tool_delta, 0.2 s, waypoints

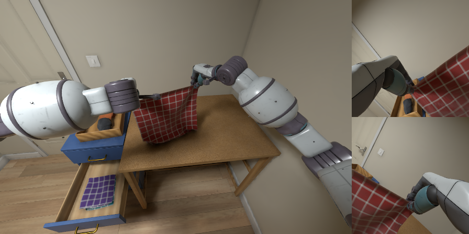R 104 343 662, -19 89 41, -39 -45 81, 0, tips 19 50 153, 31 61 155, 5 61 155. L -199 347 518, -16 89 42, 31 45 -84, 0, tips 17 -48 155, 26 -61 154, 6 -60 154. Base. Head -7 41. Camera 1506, 0 66 75, 100 0 0

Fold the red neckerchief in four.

R500523522501500500500t506527489i497482492m502490495 L497477522499500500501t507468488i502517494m501507497 B501500500
